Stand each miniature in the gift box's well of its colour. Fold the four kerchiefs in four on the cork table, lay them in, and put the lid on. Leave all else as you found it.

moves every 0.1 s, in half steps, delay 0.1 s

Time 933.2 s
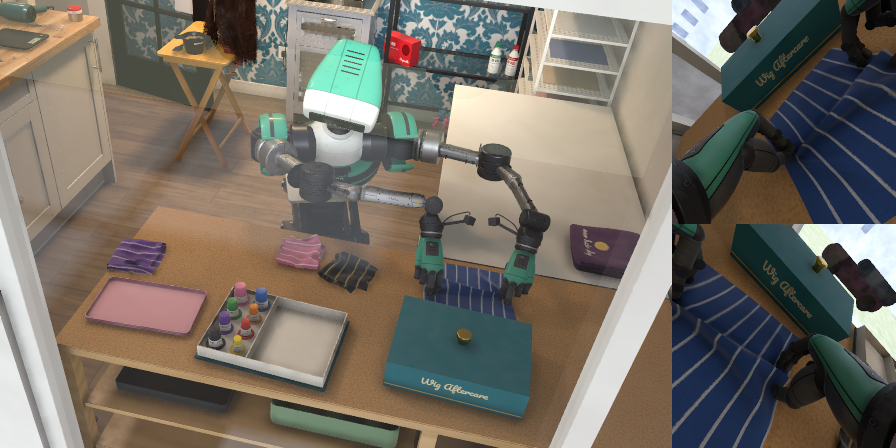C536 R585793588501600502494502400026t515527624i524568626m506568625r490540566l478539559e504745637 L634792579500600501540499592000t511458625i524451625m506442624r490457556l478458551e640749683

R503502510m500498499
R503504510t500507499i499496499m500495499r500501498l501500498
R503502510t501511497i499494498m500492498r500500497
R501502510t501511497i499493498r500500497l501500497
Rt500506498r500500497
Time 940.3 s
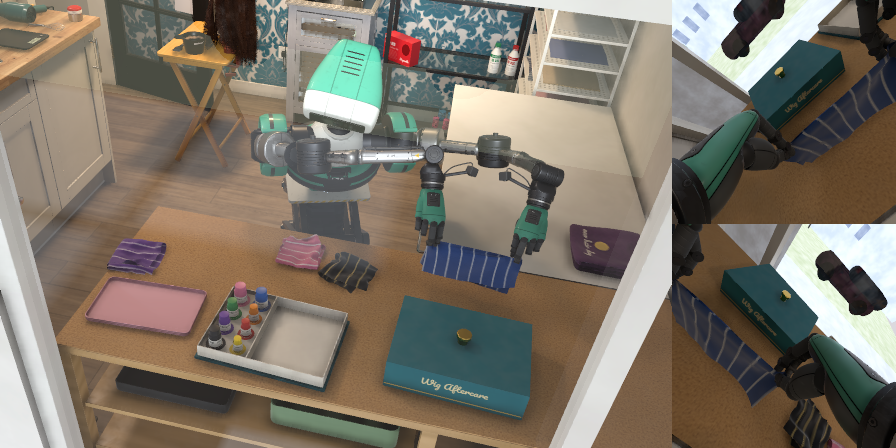C536 R581757594500600500494500400000t517543623i524555625m505552623r490543556l478542551e501726640 L634757581500600500542500591000t512454624i522457623m507441625r490457556l478458551e637737680

hold
R499500502
hold
hold
hold
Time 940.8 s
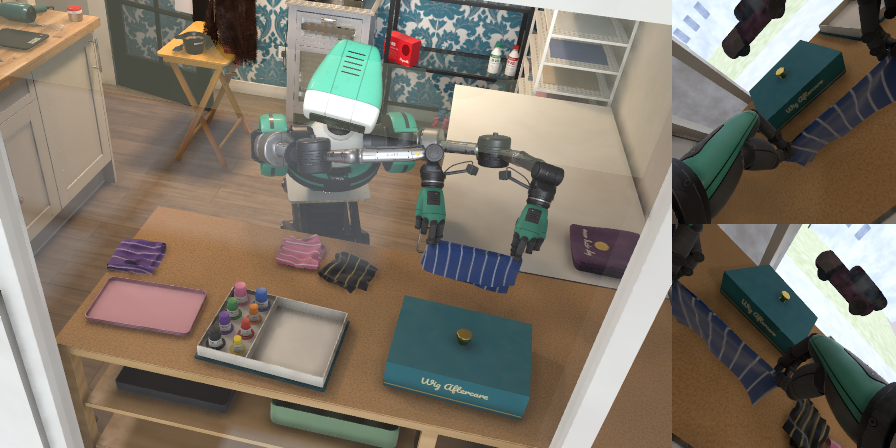C536 R581757594500600500494500400000t517543623i524555625m505552623r490543556l478542551e501725640 L634757581500600500541500591000t512454624i522457623m507441625r490457556l478458551e637737680

hold
hold
hold
hold
hold
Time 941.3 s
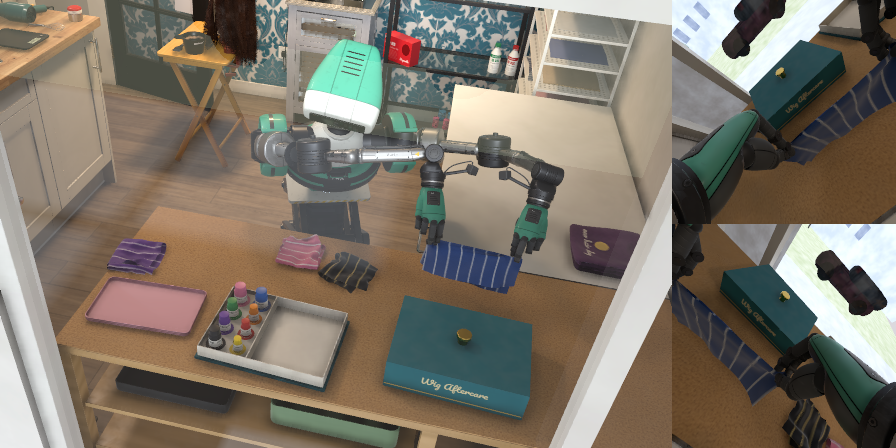C536 R581757594500600500494500400000t517543623i524555625m505552623r490543556l478542551e501725640 L634757581500600500541500591000t512454624i522457623m507441625r490457556l478458551e637737680

hold
hold
hold
hold
hold
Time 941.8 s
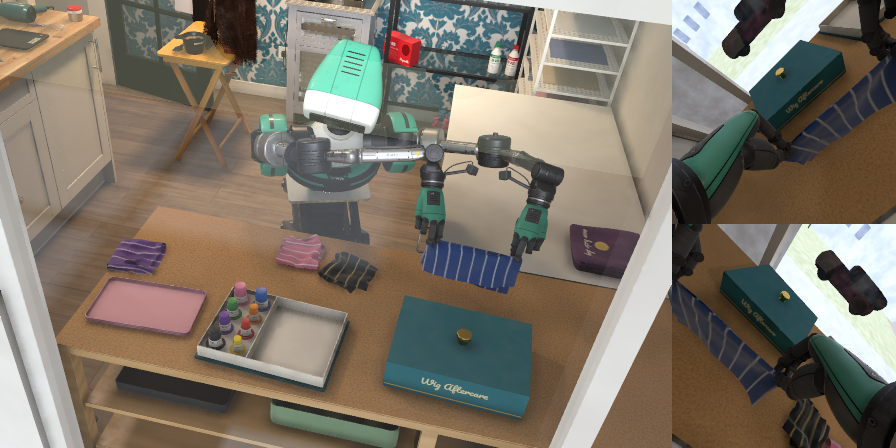C536 R581757594500600500494500400000t517543623i524555625m505552623r490543556l478542551e501725640 L634757581500600500541500591000t512454624i522457623m507441625r490457556l478458551e637737680

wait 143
R488496501500498500500 L490494507500498500500
R474492503500494500500 L477492515500496500500
R462488504500492500500 L466488520500492500500
R456488506500492500500 L460486521500490500500
R448488508500490500500e434480481 L453486525500490500500
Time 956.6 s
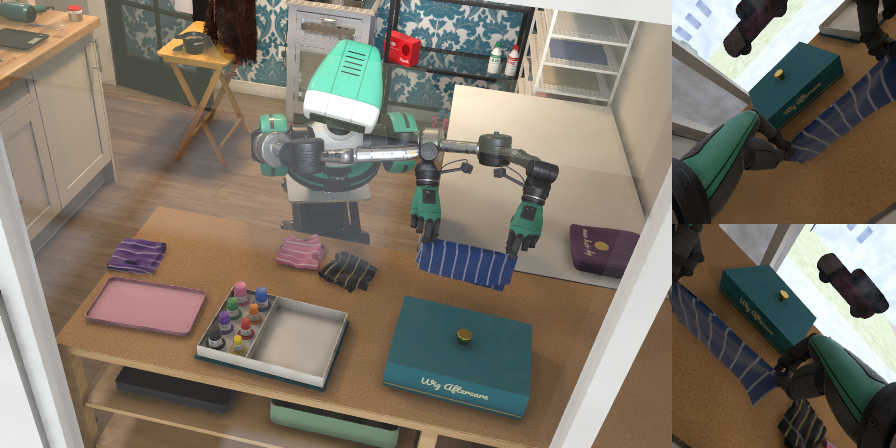C536 R577756594500600500497500400000t517543623i524555625m505552623r490543556l478542551e495724637 L630756583500600500539500592000t512454624i522456623m507440625r490457556l478458551e639737683

R442486508500488500500e426482481 L448486529500488500500
R438484507500486500500e423484484 L442486531500488500500
R438488507502486499500 L442488531500486500500
R437492505502486501500 L442492529502486499500
R439494504501488502500 L442492529501488502500e504492513
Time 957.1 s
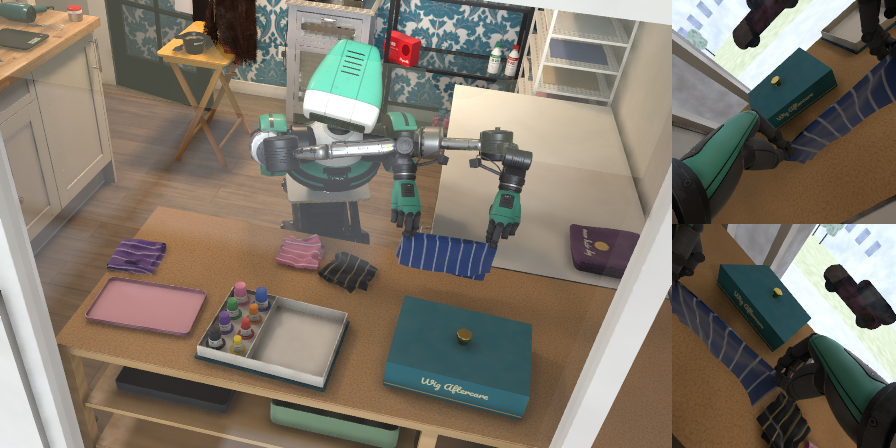C536 R563753596501600499507499400000t517543623i524555625m505552623r490543556l478542551e477721633 L617752590500600500529500596000t512454624i522456623m507440625r490457556l478458551e641737689

R439496504501488502500 L440494529501488502500e502488514
R440496506500486500500 L442496529500488500500
R439502504502486499500 L440500529502486499500
R438498503500486500500 L439500527502486499500
R438500503501488502500 L439498527502488499500
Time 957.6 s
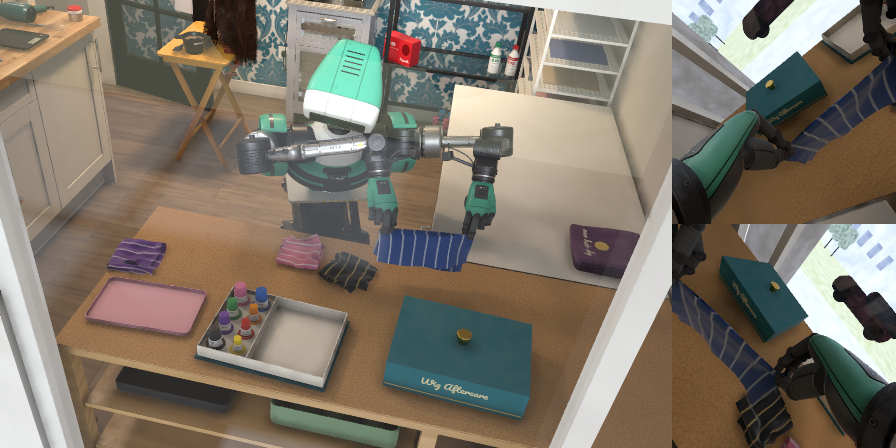C536 R548752597501600499519499402000t517543623i524555625m505552623r490543556l478542551e459723631 L602751597500600500518500598000t512454624i522456623m507440625r490457556l478458551e642735692

R440498502501488502500e434506510 L439498527500488500500
R440500502502488499500e437510511 L439498525500488500500
R440498500500486500500 L439500525500486500500
R440502500501486502500 L438502523502486499500
R441498498501486502500 L437496521501486502500
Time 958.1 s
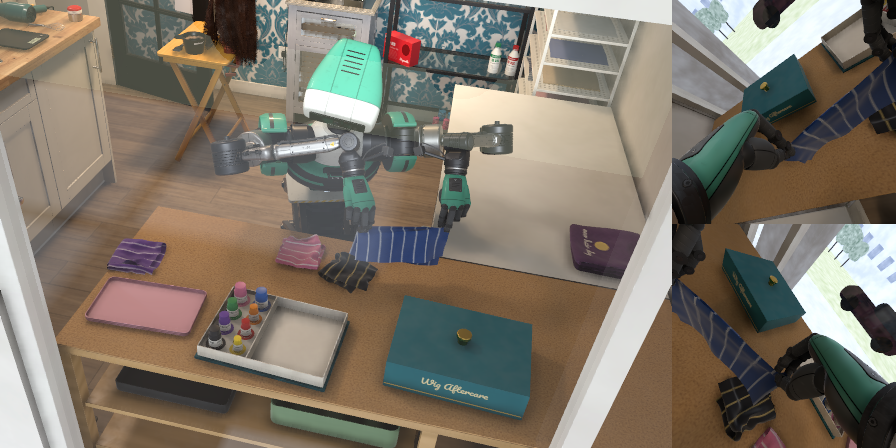C536 R533752597501600500529499404000t517543623i524555625m505552623r490543556l478542551e443726633 L587752604500600500507500600000t512454624i522456623m507440625r490457556l478458551e641733690

R441498498500488500500 L437498521500488500500
R441498498500488500500 L437498521500488500500e478472475
R441500498502486499500 L435498520502488499500e476468473
R441500496502486499500 L435498520502486499500e473468470
R440500494500486500500 L435500520502486499500e468470465
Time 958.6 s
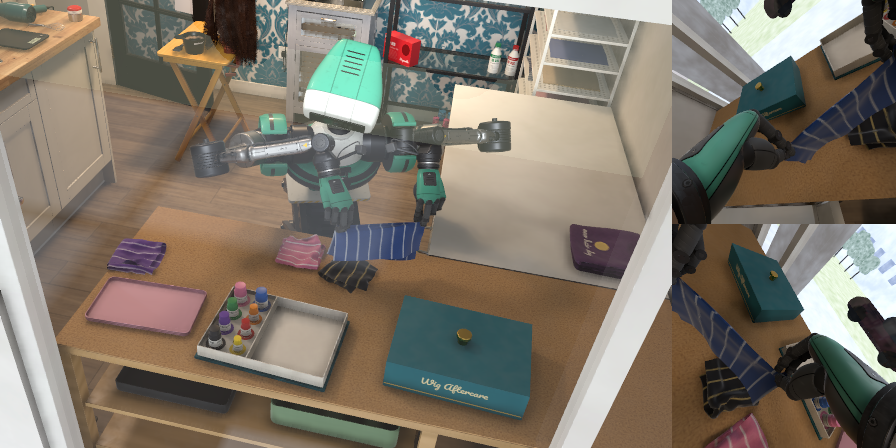C536 R519752596500600500540499409000t517543623i524555625m505552623r490543556l478542551e429731638 L571751609500600500495500600000t512454624i522456623m507440625r490457556l478458551e636727684

R442498493500488500500 L436498518500488500500e464468466
R443500495501488502500 L436500518500488500500
R443498495501488502500 L434500518500486500500
R442500493500486500500 L434500516500486500500
R442500491500486500500 L433498514500488500500
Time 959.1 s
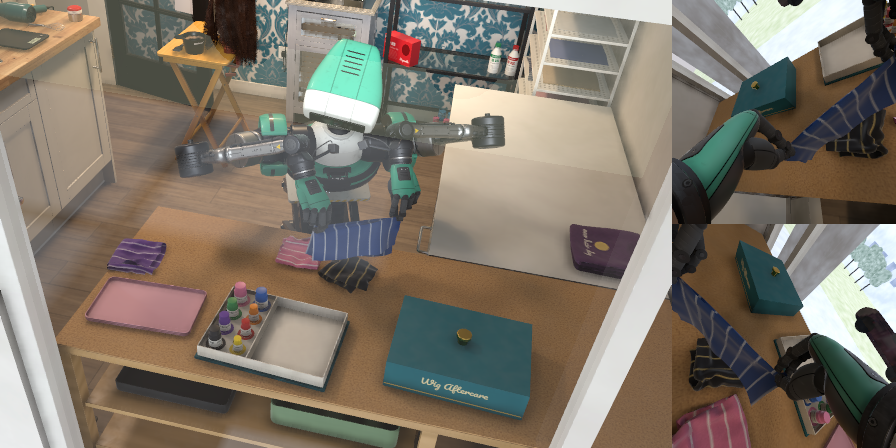C536 R504752595500600500550500414000t517543623i524555625m505552623r490543556l478542551e417736645 L555751614500600500483500599000t512454624i522456623m507440625r490457556l478458551e627719676

R442500491500486500500 L433498514500488500500e446466469
R444500493500488500500 L433498514500486500500e440464471
R444498493500488500500 L433498514500486500500
R446498492500488500500 L435498514502488499500
R454500492500490500500 L447498511500490500500
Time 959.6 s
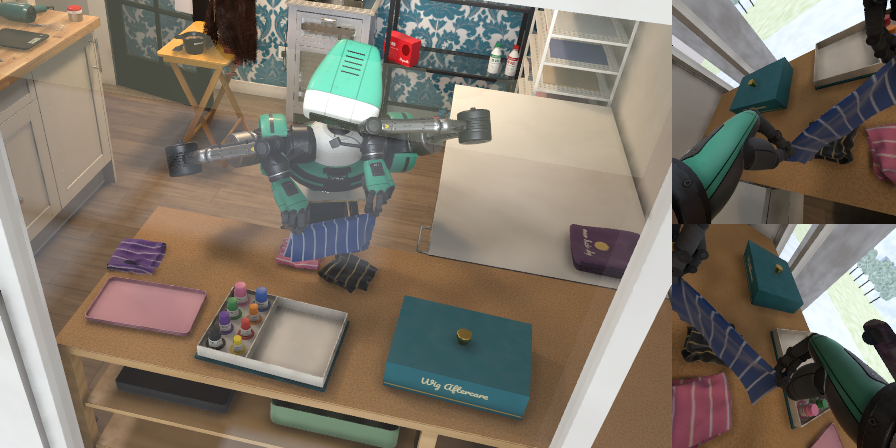C536 R490752593501600500560499420000t517543622i524555625m505552623r490543556l478542551e409740652 L538751617500600500472500596000t512454624i522456623m507440625r490457556l478458551e613711668

R465500495500492500500e484504519 L458500507500492500500
R474498497501494502500e488498516 L467500507500494500500
R476498496501494502500 L471498506500494500500
R474498495500494500500 L471498506500494500500
R474498495500494500500 L470498504500494500500
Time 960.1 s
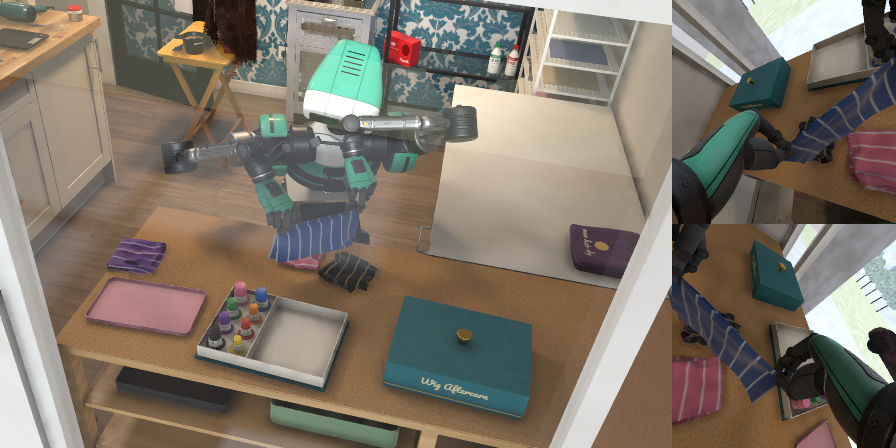C536 R481752591500600500566500425000t517543622i524555625m505552623r490543556l478542551e405741657 L527751619500600500465500594000t512454624i522456623m507440625r490457556l478458551e602708663

R482498497 L478500504
R494500500500498500500
hold
hold
hold
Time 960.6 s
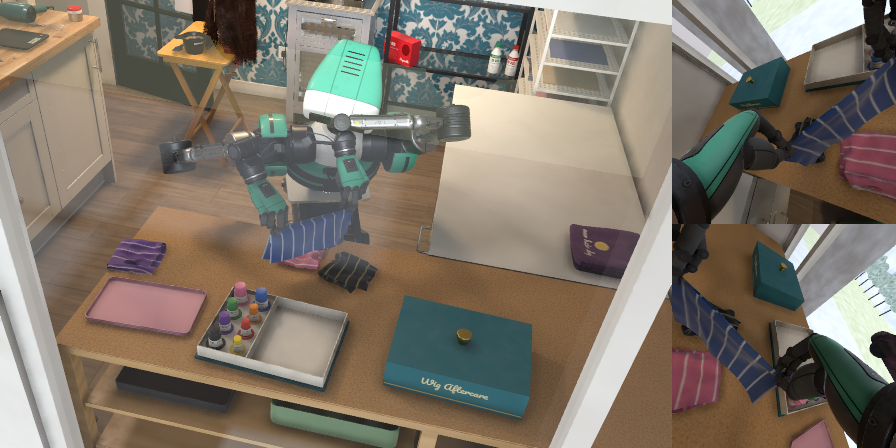C536 R477752590500600500568500427000t517543622i524555625m505552623r490543556l478542551e404742658 L523751620500600500463500593000t512454624i522456623m507440625r490457556l478458551e598707662

hold
hold
hold
B499500495
B498499486
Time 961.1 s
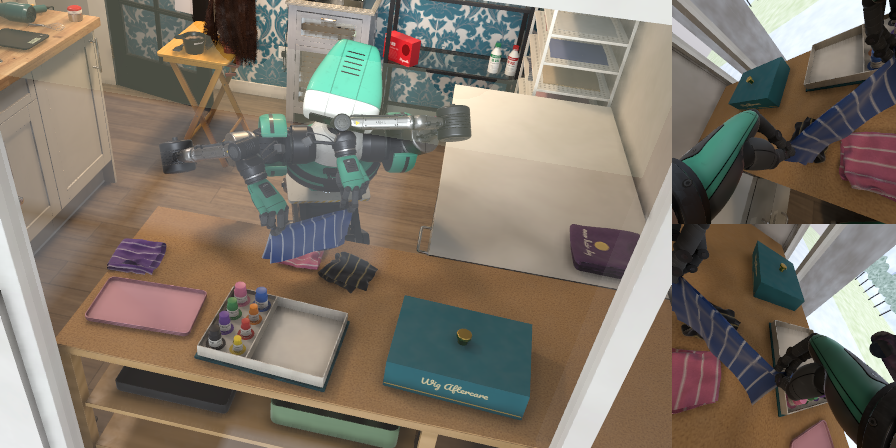C536 R477752590500600500568500427000t517543622i524555625m505552623r490543556l478542551e404742658 L523751620500600500463500593000t512454624i522456623m507440625r490457556l478458551e598707662

B496498473
B494498462
B491498450
B490497440
B489496432
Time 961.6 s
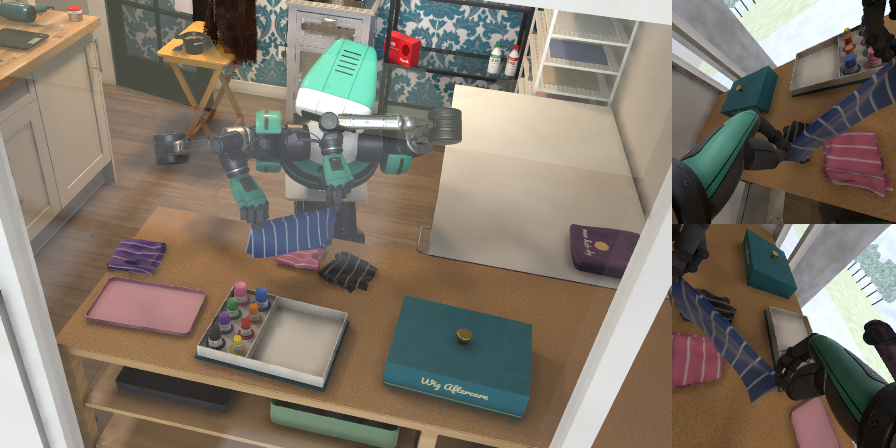C536 R462752597500600500560500420000t517543622i524555625m505552623r490543556l478542551e396742672 L510752622500600500473500596000t512454624i522456623m507440625r490457556l478458551e589707656

B488496425
B486496419
B486496416
B486496414
B486496414
